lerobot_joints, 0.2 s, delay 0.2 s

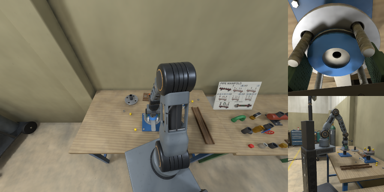R joints 13 21 135 1 24 7, 367 -70 944, -1 1 -100, -35 -94 0, 85. Torso joints 583. Base. Head -21 48. Camera 14 138 1610, 63 -24 -74, -36 -93 0
{"j1.pos": 13.0, "j2.pos": 21.4, "j3.pos": 135.0, "j4.pos": 0.6, "j5.pos": 24.0, "j6.pos": 7.1, "grip.pos": 90, "t1.pos": 583.5, "forward.pos": 0.0, "left.pos": 0.0, "turn_left.pos": 0.0, "pan.pos": -20.9, "tilt.pos": 47.7}

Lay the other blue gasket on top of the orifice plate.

{"j1.pos": 13.0, "j2.pos": 22.3, "j3.pos": 134.9, "j4.pos": 0.6, "j5.pos": 23.0, "j6.pos": 7.2, "grip.pos": 100, "t1.pos": 583.5, "forward.pos": 0.0, "left.pos": 0.0, "turn_left.pos": 0.0, "pan.pos": -20.9, "tilt.pos": 47.7}
